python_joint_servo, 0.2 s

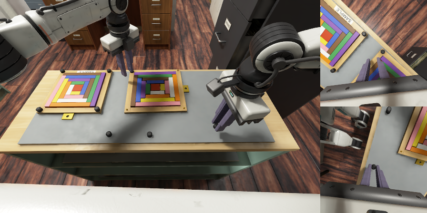R joints 107 48 -108 127 -83 79 -24, 351 -175 75, 0 0 -100, 98 18 0, 17. L joints 87 19 -83 60 80 -94 -86, 601 157 69, 5 6 -100, 80 -60 0, 26. Torso joints 303. Base. Head 2 55. Camera 142 2 461, 58 2 -82, 3 -100 0
right.servo_j([1.874, 0.835, -1.885, 2.214, -1.456, 1.382, -0.418])
right.gripper.move(0.017)
left.servo_j([1.511, 0.326, -1.451, 1.046, 1.392, -1.635, -1.505])
left.gripper.move(0.026)
torso.move(0.303)
base.move(0.000, 0.000, 0.000)
head.move(0.029, 0.958)

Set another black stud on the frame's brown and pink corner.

right.servo_j([1.861, 0.758, -1.871, 2.133, -1.442, 1.377, -0.424])
right.gripper.move(0.000)
left.servo_j([1.496, 0.479, -1.445, 1.359, 1.430, -1.663, -1.381])
